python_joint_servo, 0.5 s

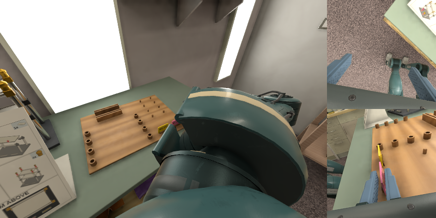R joints 111 126 -127 81 -31 90 -112, 200 -516 45, 50 80 -33, 85 -53 -1, 14. L joints 120 68 -108 107 -76 96 -142, 415 339 190, 0 0 -100, 0 -100 0, 110. Torso joints 374. Base. Head -64 38. Camera 67 -77 464, 34 -71 -62, -90 -44 0
right.servo_j([1.940, 2.206, -2.217, 1.407, -0.536, 1.568, -1.955])
right.gripper.move(0.014)
left.servo_j([2.095, 1.183, -1.885, 1.871, -1.335, 1.681, -2.471])
left.gripper.move(0.110)
torso.move(0.374)
base.move(0.000, 0.000, 0.000)
head.move(-1.117, 0.669)

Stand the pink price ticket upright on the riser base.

right.gripper.move(0.007)
